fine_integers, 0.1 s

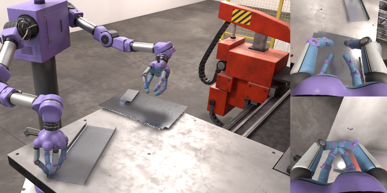R 500 -774 20, 1 -23 -97, 66 73 -16, 3, tips 0 -14 178, 12 -2 177, -1 9 177, -11 -1 179. L 746 -120 132, -10 -76 -64, -71 -39 59, 56, tips 0 38 179, 37 0 179, 0 -38 179, -38 0 178. Camera 1133 -1671 898, -23 86 -45, 96 28 4
50032,-77357,1996,10679,28363,-3225,331,0,-1380,17760,1203,-179,17726,-75,911,17654,-1066,-65,17907,74614,-12042,13223,20812,-9323,3027,5601,0,3758,17874,3715,10,17871,-41,-3803,17896,-3759,-22,17846

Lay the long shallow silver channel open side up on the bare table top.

50028,-77360,2201,10687,28363,-3107,739,0,-1632,17759,1508,-122,17731,-74,1226,17662,-1374,-56,17914,74617,-12054,13221,20814,-9323,3027,5635,0,3768,17873,3710,-2,17835,-52,-3789,17900,-3823,7,17826
